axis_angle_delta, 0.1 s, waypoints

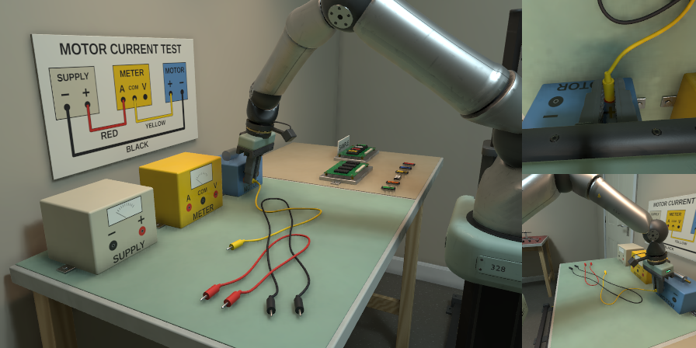R -27 -593 47, 0 -21 -98, 100 0 0, 12. Base. Camera 881 -62 363, -84 -46 -28, -48 88 -1

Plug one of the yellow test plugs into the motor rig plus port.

position: -0.1 0.2 0.2; rotation: -1.00 -0.07 0.01 1.0; gripper: 2.6
base: -0.1 0.0 0.0
